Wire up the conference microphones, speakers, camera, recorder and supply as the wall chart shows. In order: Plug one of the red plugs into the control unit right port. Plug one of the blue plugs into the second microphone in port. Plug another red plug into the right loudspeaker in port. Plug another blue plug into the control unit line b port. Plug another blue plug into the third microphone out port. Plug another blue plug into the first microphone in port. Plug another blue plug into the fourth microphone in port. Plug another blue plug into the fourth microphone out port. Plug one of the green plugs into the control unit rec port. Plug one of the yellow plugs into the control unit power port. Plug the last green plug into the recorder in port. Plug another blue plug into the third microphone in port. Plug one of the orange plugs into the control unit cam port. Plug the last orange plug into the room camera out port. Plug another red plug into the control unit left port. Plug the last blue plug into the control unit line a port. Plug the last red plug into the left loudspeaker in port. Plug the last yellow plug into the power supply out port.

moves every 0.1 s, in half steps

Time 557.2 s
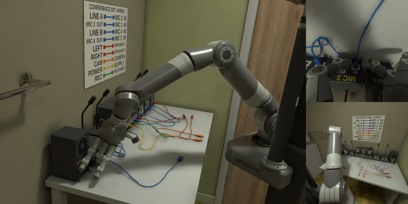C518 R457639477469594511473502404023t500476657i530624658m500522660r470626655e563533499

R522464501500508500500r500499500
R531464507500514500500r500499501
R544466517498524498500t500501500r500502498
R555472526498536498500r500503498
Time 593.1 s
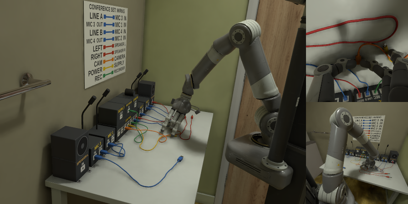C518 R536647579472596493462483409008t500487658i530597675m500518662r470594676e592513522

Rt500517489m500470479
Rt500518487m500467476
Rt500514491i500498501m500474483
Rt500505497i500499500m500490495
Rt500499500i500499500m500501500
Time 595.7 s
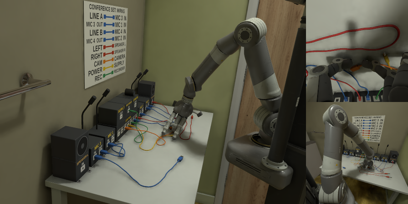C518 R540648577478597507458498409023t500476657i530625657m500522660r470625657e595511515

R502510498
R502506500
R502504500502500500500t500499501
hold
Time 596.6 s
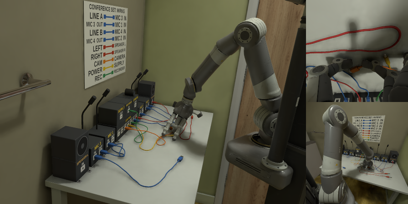C518 R540649577479597508458499409022t500476657i530625656m500522660r470625657e595511515

R500498500t500507497i500496504m500488495r500494505
R500488500t500510496i500493506m500484493r500493506
R500476500t500499501i500501500m500503502r500502498e512494490
R500464500500502500500i500502499
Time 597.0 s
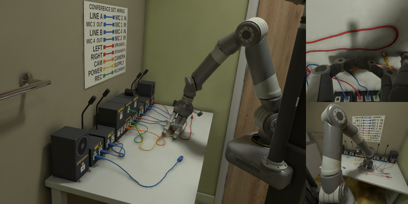C518 R540646577479597508458499409004t500483655i530621659m500510655r470620661e597510514

R498456500500506500500
R498462502500510500500r500502498
R498482500
hold
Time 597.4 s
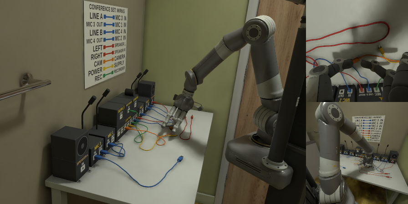C518 R540639577479597509454499411019t500478657i530625657m500520660r470624657e602508512

hold
R500498500
R500496500
R500490500500504500500
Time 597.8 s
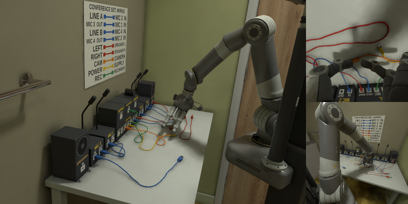C518 R540639577479597510453499412020t500477657i530625657m500520660r470624657e602508512

R498486500500510500500
R496484499500516500500
R492484501500524500500
R490484502500536500500
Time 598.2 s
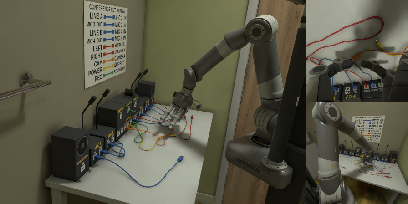C518 R539635577481597513440498420020t500477657i530625657m500520660r470624657e604508510

R488486502500544500500
R486488500500550500500e469512461
R486490500500552500500
R484494500500548500500
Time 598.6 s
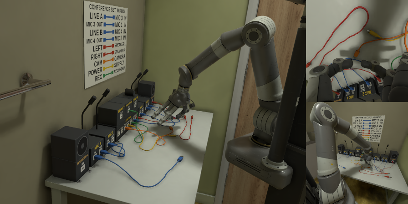C518 R535632577487597519414498449020t500477657i530625657m500520660r470624657e598510502

R488496502500542500500
R491496503500532500500
R494496501500522500500
R498498500498512500500
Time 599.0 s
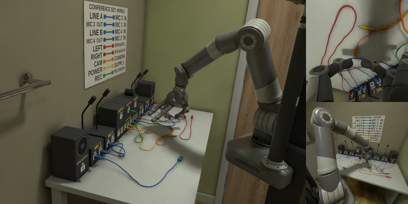C518 R534632578491597521405498469020t500477657i530625657m500520660r470624657e591513496

R500500500500506500500
R500500500500502500500
hold
hold
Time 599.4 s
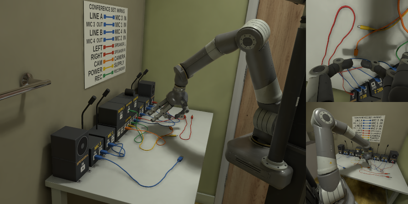C518 R534632578492597521404498471020t500477657i530625657m500520660r470624657e591514496

R500502500
R500508500
R500518500500502500500e483510493
R500528500500506500500
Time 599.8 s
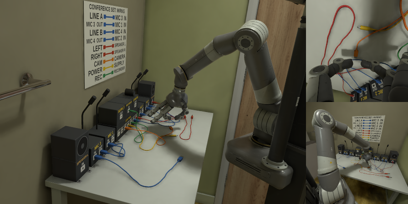C518 R534634578492597521404498472020t500477657i530625657m500520660r470624657e589515495

R500538500500506500500
R500544502500504500500
R500542500500504500500
R500536500
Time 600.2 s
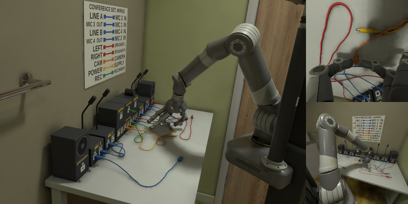C518 R533644578493598521403499476020t500477657i530625657m500520660r470624657e583518496

R500530500
R500524500
R500518500
R500512500
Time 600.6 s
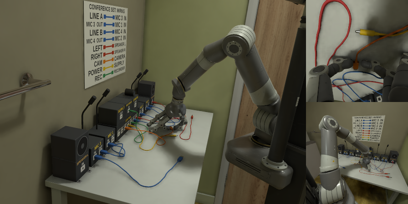C518 R533649578493597521403498476020t500477657i530625657m500520660r470624657e579520497

R500506500
R500504500i500499501
Rt500500501
hold
hold
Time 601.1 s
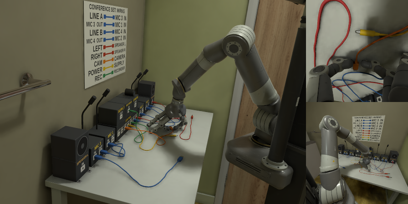C518 R533649578493597521403498476019t500478657i530625657m500520660r470624657e579520498

Rt500504501i500500499m500495500
hold
Rt500504501
Rt500503500i500501499m500495500
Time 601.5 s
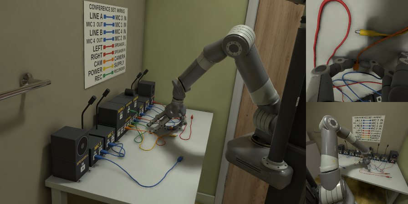C518 R533649578492597521403498475012t500481657i530623658m500517660r470624657e579520498

Rt500499500m500498499
Rt500501499i500499501m500494497r500495504
Rt500504498i500494505m500491495r500493506
Rt500504498i500491508m500491495r500493506
